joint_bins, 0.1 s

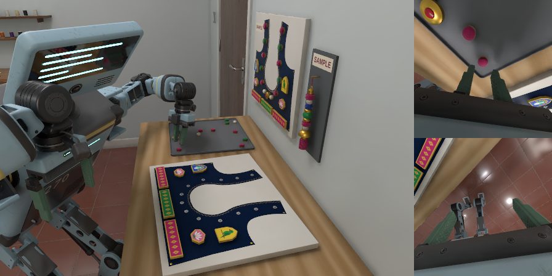R joints 151 51 -76 125 -55 107 -99, 357 -213 219, 0 0 -100, 0 -100 0, 110. L joints 121 104 -77 133 -70 93 -79, 300 411 53, -7 -21 -97, 94 -34 1, 33. Torso joints 275. Base. Camera 811 -576 590, -33 84 -43, 93 36 -1

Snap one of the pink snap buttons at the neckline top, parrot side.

128 128 128 128 128 128 128 255 128 128 128 128 128 128 128 76 128 128 128 128
